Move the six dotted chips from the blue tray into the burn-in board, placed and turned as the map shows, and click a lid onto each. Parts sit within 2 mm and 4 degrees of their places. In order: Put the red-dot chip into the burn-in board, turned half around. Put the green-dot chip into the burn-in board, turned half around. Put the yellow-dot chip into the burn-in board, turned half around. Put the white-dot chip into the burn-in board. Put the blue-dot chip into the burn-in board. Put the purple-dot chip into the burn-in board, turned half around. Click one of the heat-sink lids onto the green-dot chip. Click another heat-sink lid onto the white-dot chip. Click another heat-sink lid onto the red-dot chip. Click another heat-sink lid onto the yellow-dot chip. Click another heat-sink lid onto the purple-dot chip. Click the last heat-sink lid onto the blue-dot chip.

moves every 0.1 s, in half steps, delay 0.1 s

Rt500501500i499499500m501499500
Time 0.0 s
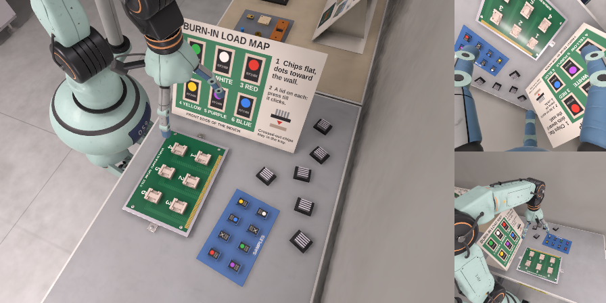C562 R467620346500600500530500595142t500418647i571541647m429541647e401546401

Rt500503500i494497501m506497501
Rt500522506i478487506m522487506
Rt500533507i478487505m522487505
Rt500533505i478487503m522487503
Rt500523501i478487500m522487500
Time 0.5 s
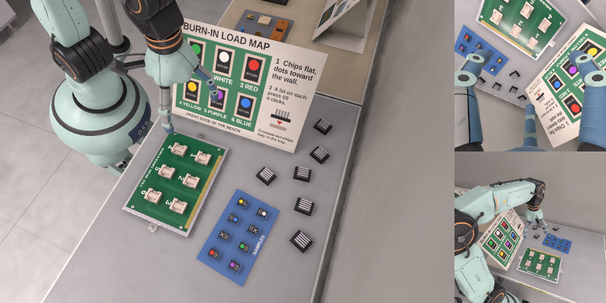C562 R467620346500600500530500595120t500431650i558534650m442534650e401546401

Rt500515499i479488499m522487499
Rt500511497i483490497m522488496
Rt500511496i488493496m521488494
Rt500512494i492496496m521488492
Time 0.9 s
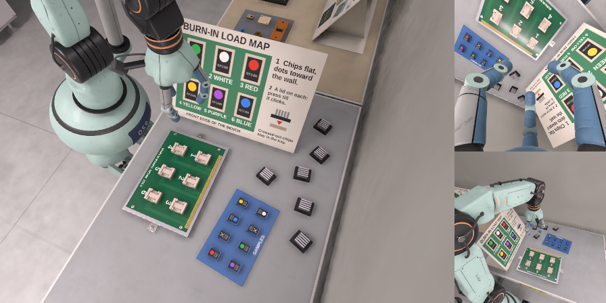C562 R467620346500600500530500595058t500462653i532518651m468518651e401546401

Rt500508496m520489490
Rm519489489
Ri499499499m517490487
hold
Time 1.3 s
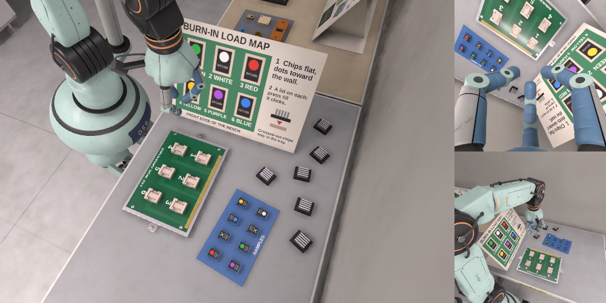C562 R467620346500600500530500595020t500475647i522513647m496502640e401546401

R503508493500502500500
R504520481500506500500
R510540461500512500500
R516560439500520500500
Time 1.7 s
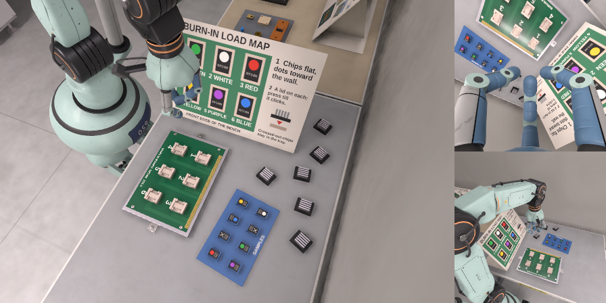C562 R467622344500600500532500595022t500475647i521512646m507496631e402546399

R519576424500524500500
R519582418500526500500
R519584418500526500500
R521584418498526500500
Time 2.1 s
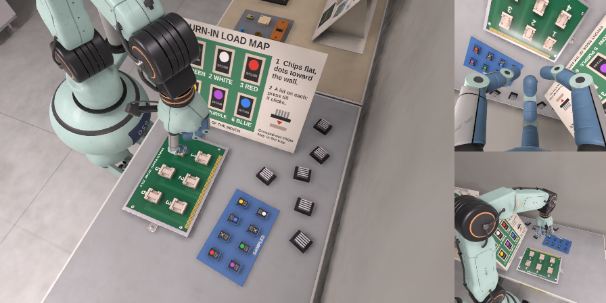C562 R470635331500600501545499589022t500475647i521512646m508496631e414549388

R521584418498526498500
R519582416498526498500
R519584416500528498500
R521584416500528498500
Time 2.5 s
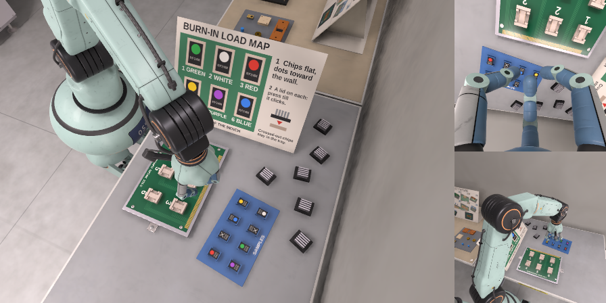C562 R475655311500600502564499577022t500475647i521512646m508496631e426557371

R521584416498526500500
R519584418498526500500
R519578424498524498500
R516570431498522498500
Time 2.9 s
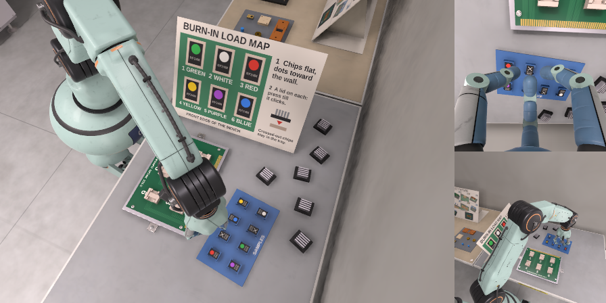C562 R479674293500600502578499562022t500475647i521512646m508496631e436571354

R512552448498518498500
R509536465498512498500
R506516482
R503506493
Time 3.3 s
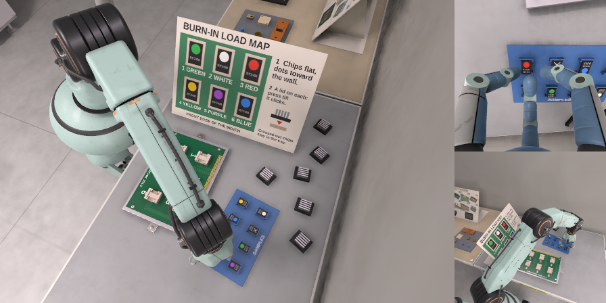C562 R482685282500600502585499552022t500475647i521512646m508496631e440583344

hold
hold
R500502500
R500514500
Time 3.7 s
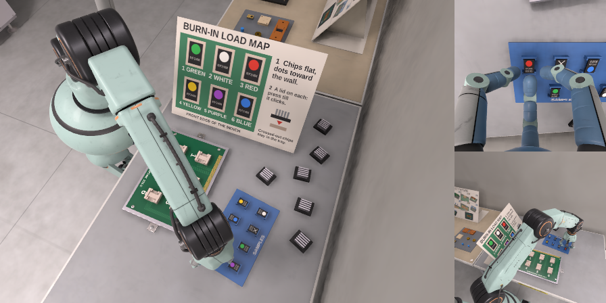C562 R482687280501600501586499551022t500475647i521512646m508496631e440583343

R500526498
R500526498
R502520498500498500500
R500512500
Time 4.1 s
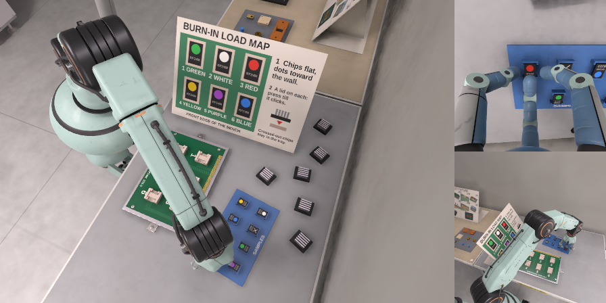C562 R482691280501600501586499551022t500475647i521512646m508496631e441585342

R500506500
hold
R500502500
hold
hold
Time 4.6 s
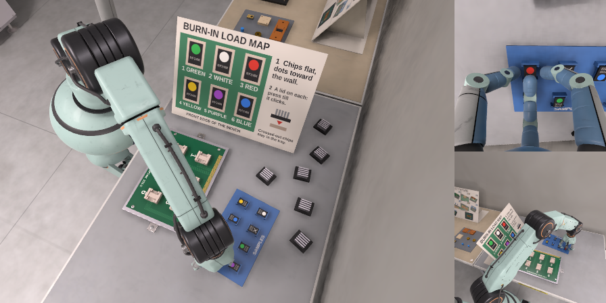C562 R482693280501600501585499552022t500475647i521512646m508496631e441586341

Rt500504501i497499501
hold
Rt500504500
Rt500505499i497498500
Rt500505499i496498500
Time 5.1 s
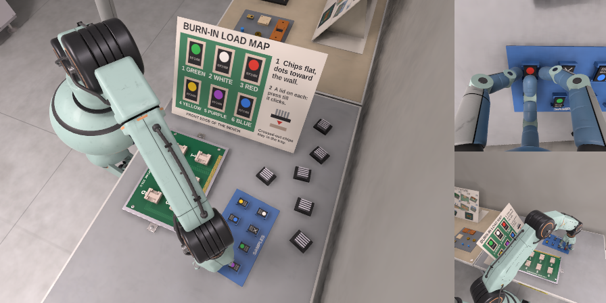C562 R482693280501600501585499552018t500479648i519511647m508496631e441586341

Rt500503499i496498499
hold
hold
Ri498498499
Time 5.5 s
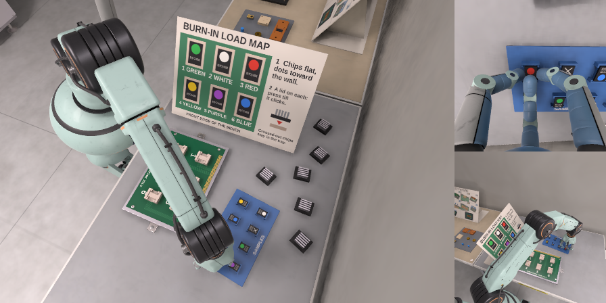C562 R482693280501600501585499552013t500483647i516510647m508496631e441586341

Ri498497499
Rt500502499i497496499
Rt500503499i497496499
R500496500i497496499
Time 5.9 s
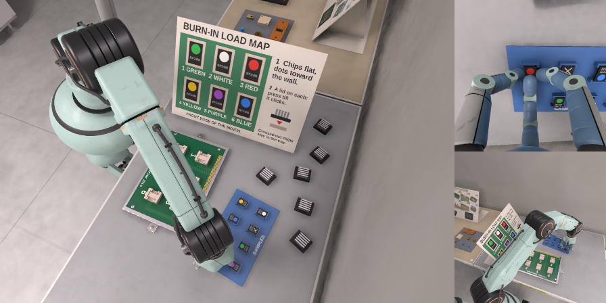C562 R482693280501600501585499552013t500482647i515509647m508496631e441586341

R500482500500502500500t500504499
R497466503500510500500
R486462511500540498500
R474466522500574498500
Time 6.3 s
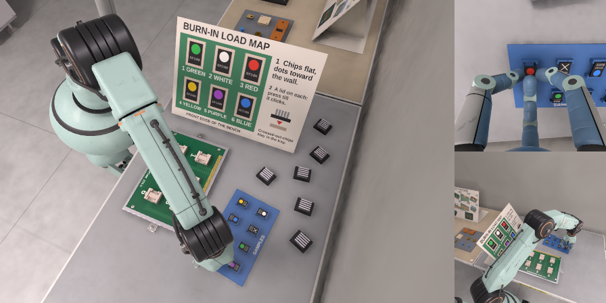C562 R482690280501600501586499551012t500483647i515509647m508496631e440584342

R467478527498592498500
R464490532498598500500
R462496535498600500500
R462498535498600500500
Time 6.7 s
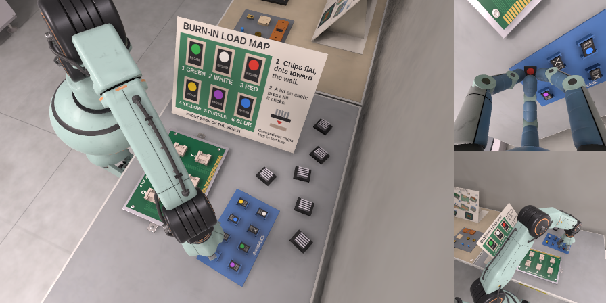C562 R476684285502600499600498496012t500483647i515509647m508496631e436575349

R463498537498602500500
R465498536498600500500
R465498538498600502500
R466498540498600502500
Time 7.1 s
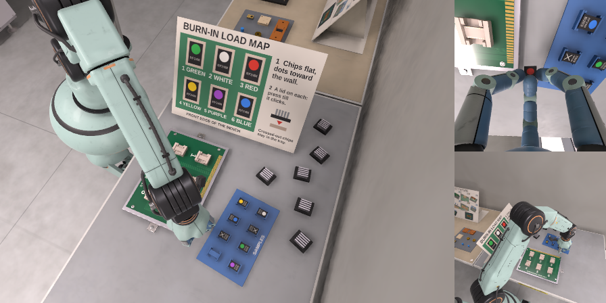C562 R467684293500600496563497422012t500483647i515509647m508496631e432568355

R466498542498600502500
R466498542499600504500
R468498542501602504500
R469498539500600502500
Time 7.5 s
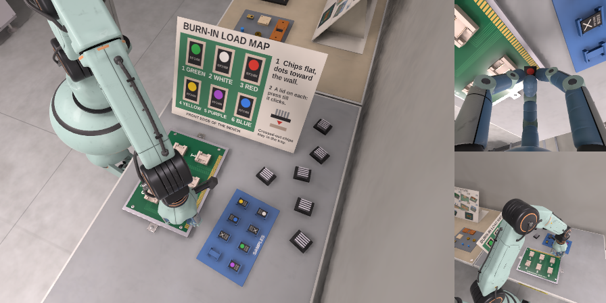C562 R460683303495600497492496400012t500483647i515509647m508496631e429564360

R473500536500590502500
R478498531501576504500
R485498524503556503500
R491500514502534502500
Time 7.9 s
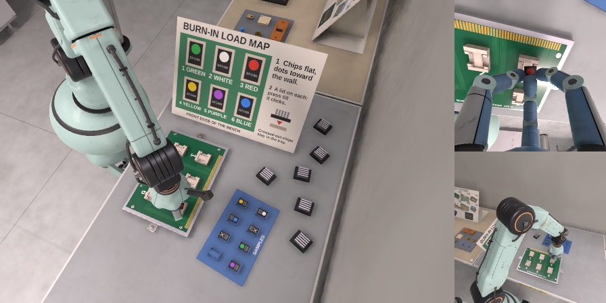C562 R454683310493600501436496423012t500483647i515509647m508496631e427561364

R497500505500516500500
hold
R500500500
hold
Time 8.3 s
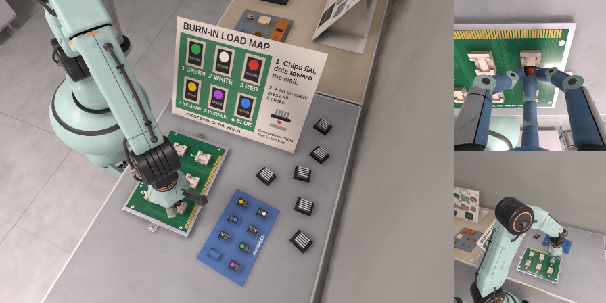C562 R453683313492600503420496440012t500483647i515509647m508496631e426560365

R500502500
R500512500500500502500
R502522500
R502522498502500502500
R502518498
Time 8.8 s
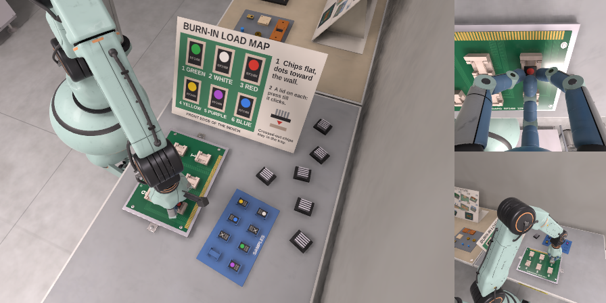C562 R453685313491600503421495439012t500483647i515509647m508496631e428561363

R500514500500500502500
R500510500
R500506500
hold
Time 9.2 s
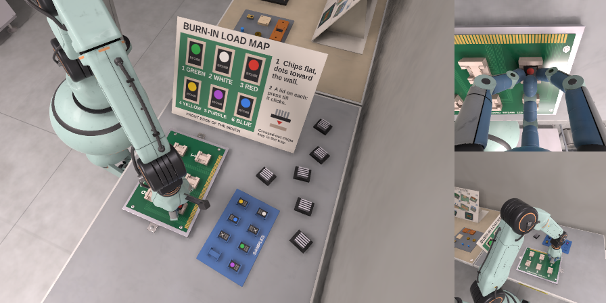C562 R453689313490599504421495439012t500483647i515509647m508496631e429563361

hold
hold
Rt500497499i503501500
hold
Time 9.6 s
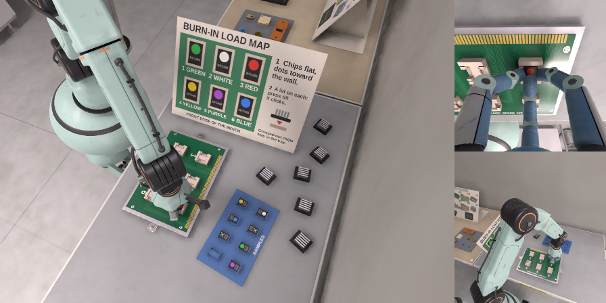C562 R453689313490599504421495439012t500483647i515509647m508496631e429563361

Rt500497500
Rt500496500i502502500
Rt500495500i503502500
Rt500495500
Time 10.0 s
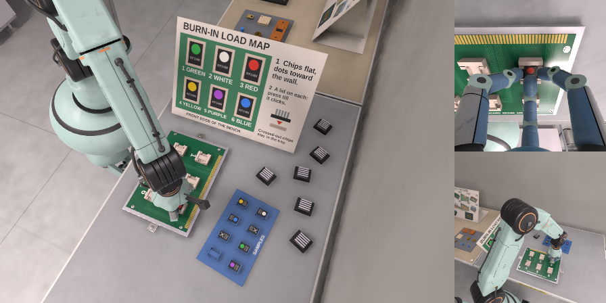C562 R453689313490599504421495439018t500479646i518510647m508496631e429563361

hold
hold
hold
R502484500
R511470494500502498500i501500501
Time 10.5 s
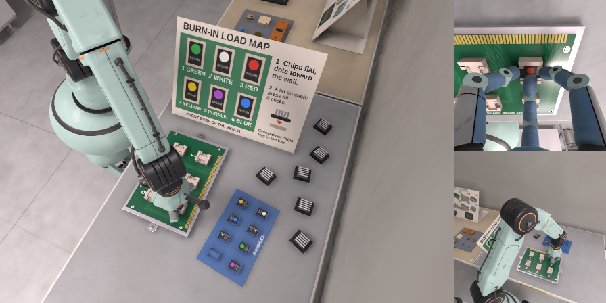C562 R453689313490599504421495439022t500475646i520511647m508496631e429563361

R542472475497504497500i501500500
R576484455497506497500i501501500
R597496445497506495500
R602504442497506495500
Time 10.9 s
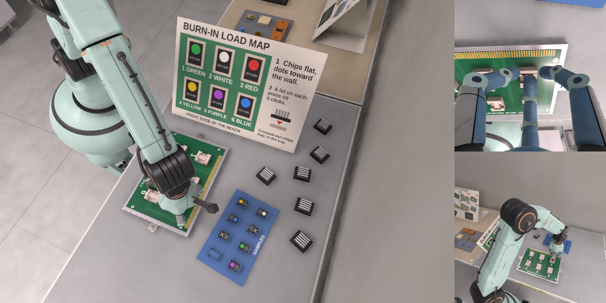C562 R462684307492600503419495442022t500475646i521512647m508496631e431565360

R604508441496508493500t500501501
R600512442494508493500i500500499
R593510446494506493500
R580508454494506493500
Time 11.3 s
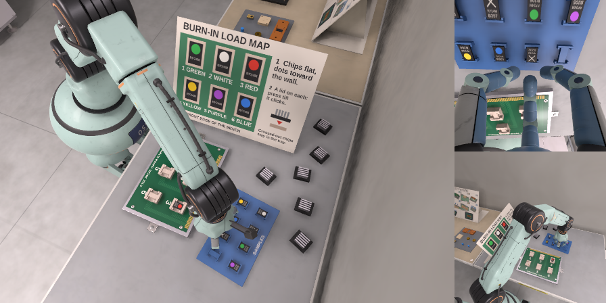C562 R484685294496600501416497446022t500475647i521512647m508496631e441577351

R557506468
R535504480
R514502491
hold
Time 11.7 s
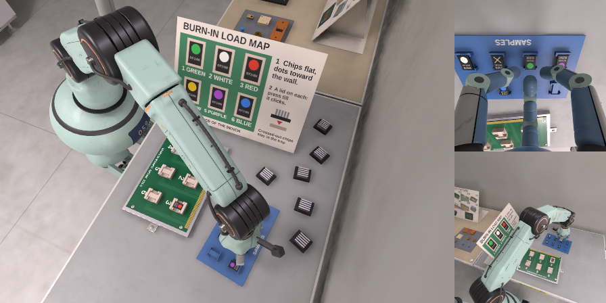C562 R497686286498600499414498449022t500476647i521512646m508496631e447586347

R500500500
hold
R500504500
R500516500500502498500
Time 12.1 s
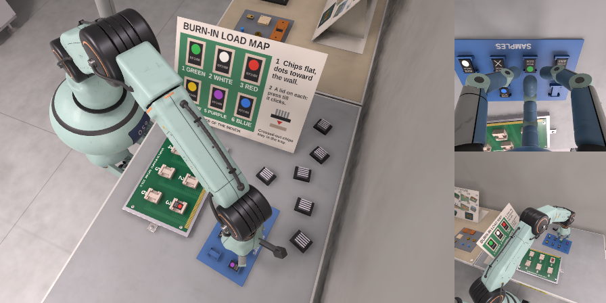C562 R497686286499600498414498449022t500476647i521512646m508496631e447587346

R498528500
R498528500
R498522500
R500512502
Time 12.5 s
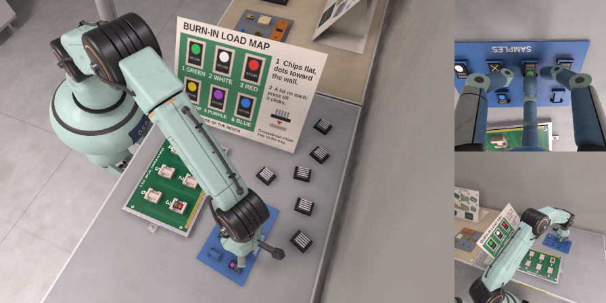C562 R497691286500600498414499449022t500476647i521512646m508496631e448588346

R500506500
hold
hold
hold
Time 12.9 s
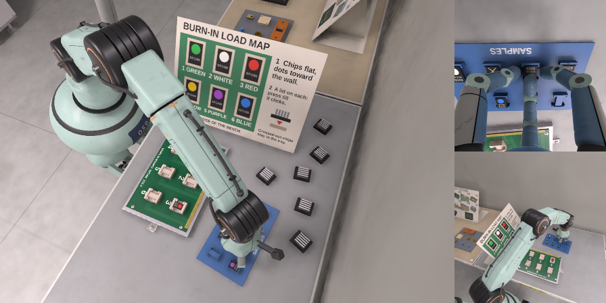C562 R497693286500600498414499449022t500476647i521512646m508496631e448589345

Rt500505500i497499501
hold
Rt500505500i498498501
Rt500504500i497498500
Ri496497499
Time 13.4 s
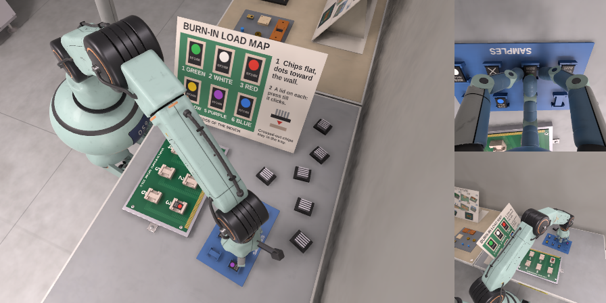C562 R497693286500600498414499449017t500481647i519511648m508496631e448589345

hold
Rt500500499
Ri497499499
Ri496498499
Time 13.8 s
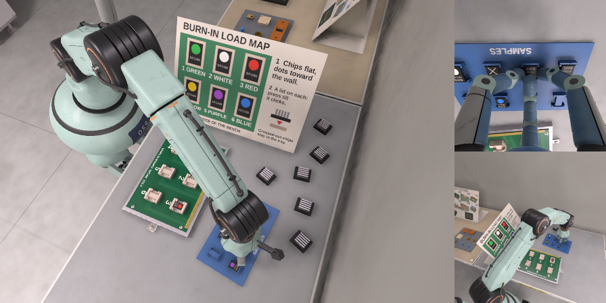C562 R497693286500600498414499449014t500482647i516509647m508496631e448589345

Rt500501499
Rt500502498i496497498
Rt500504499
R500498502t500505499i498497498
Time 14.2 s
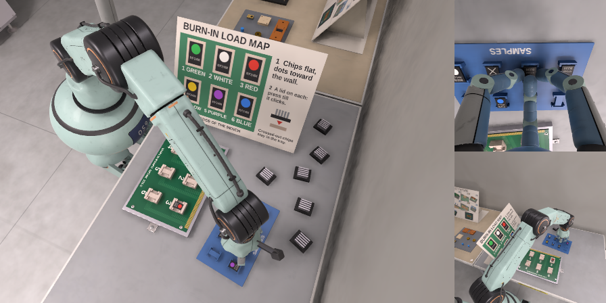C562 R497693286500600498414499449013t500482646i514509647m508496631e448589345

R500484502500498500500
R497468505500492500500
R486462521500462502500
R474464542501430504500
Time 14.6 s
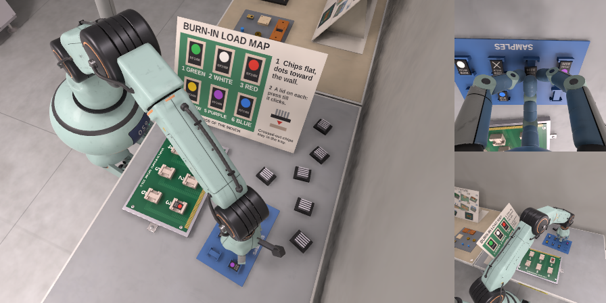C562 R497688287500600498417499444012t500484646i515509647m508496631e447587346

R470476553501412504500
R471490555502408502500
R471498557503406503500
R472498559501404504500
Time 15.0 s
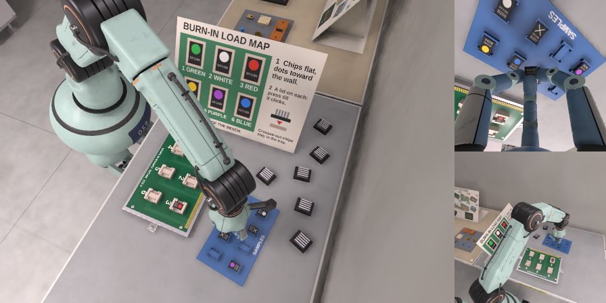C562 R490684299499600498469498405012t500484646i515509647m508496631e443576354

R474498559501404504500
R474498559499404504500
R476498560498404502500
R476498560498404502500
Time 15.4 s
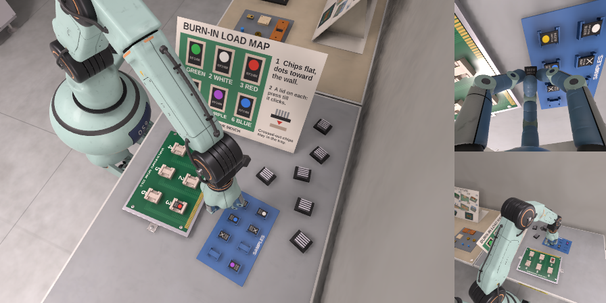C562 R485684312499600496541497409012t500484646i515509647m508496631e439568362

R476498562498406502500
R477498564498406502500
R475498565498404502500
R475498567498404502500
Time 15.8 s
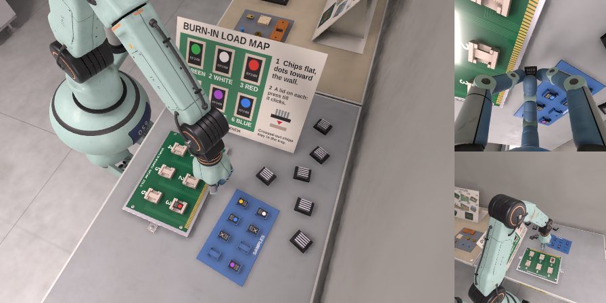C562 R480683326502600494591496459012t500484646i515509647m508496631e434561371

R476498569500404500500
R476500569500404500500
R476500560498414500500
R478498552500428500500
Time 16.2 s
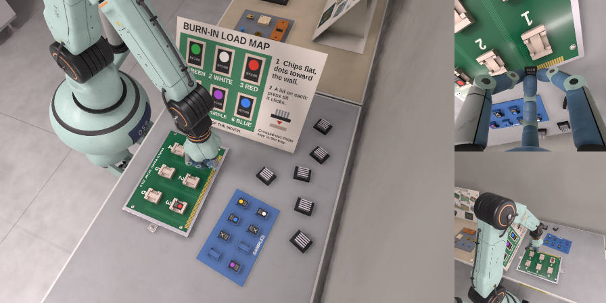C562 R475683341506600495595496530012t500484646i515509647m508496631e428556379

R486498538500448500500
R491500524500468500500
R496500509502486500500
R498500502502496500500
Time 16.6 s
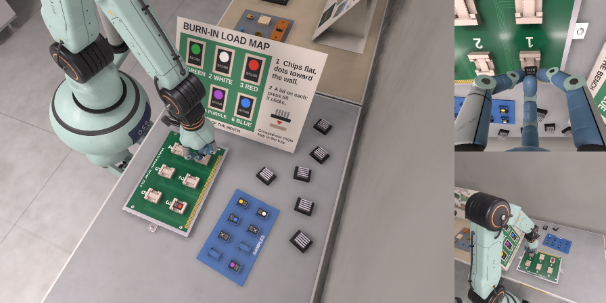C562 R472683348508600496580496560012t500484646i515509647m508496631e424553383

hold
hold
R500512498500502498500
R500522498497504495500
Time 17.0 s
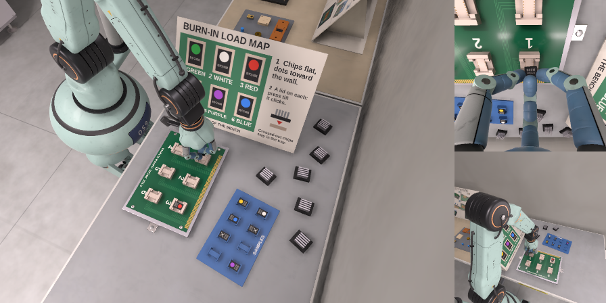C562 R472683348508600497579495561012t500484646i515509647m508496631e424553383

R500522498497504495500
R498518498
R498514498500502498500
R500510500
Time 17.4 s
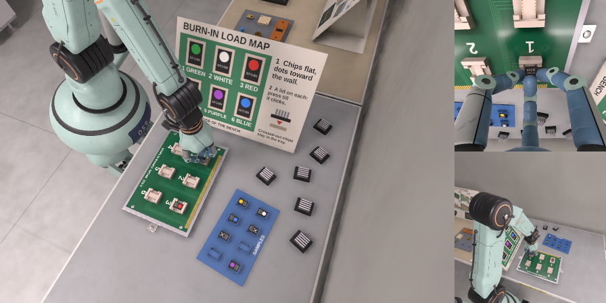C562 R472688348511599495580494559012t500484646i515509647m508496631e426554382

R500506502
hold
hold
Rt500498501i500499500
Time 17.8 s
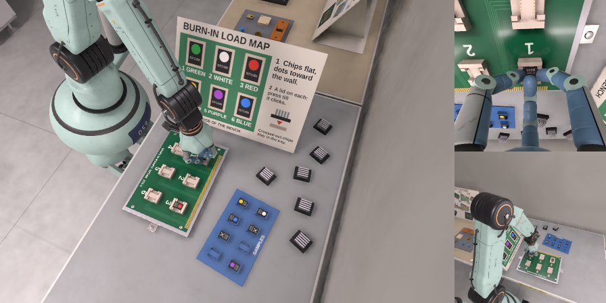C562 R472689348511599495581494559012t500484646i515509647m508496631e427555381

Rt500497501i499498500
hold
Rt500496500i503501500
hold
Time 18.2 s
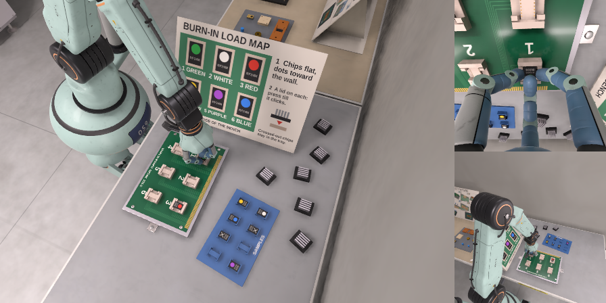C562 R472689348511599495581494559014t500482647i515509647m508496631e427555381

Rt500496500
Rt500496500i502502500
Rt500496500i503502500
Rt500496500i502502500
